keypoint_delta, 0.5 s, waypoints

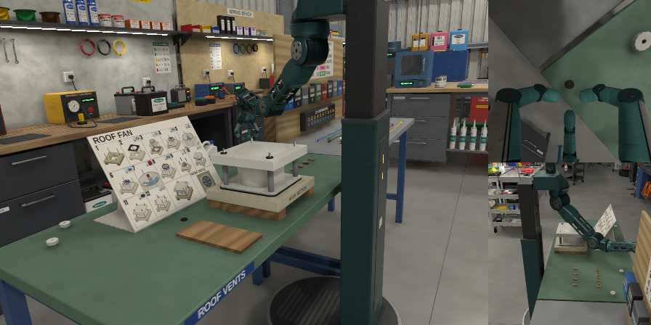R -1 373 1860, 0 100 0, -15 0 -99, 33, tips 0 -25 137, 22 12 137, -21 12 136. Base. Camera 1233, -2 26 97, 100 6 0

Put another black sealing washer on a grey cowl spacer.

R499535500500500504499500496t500500500i500500500m500500500
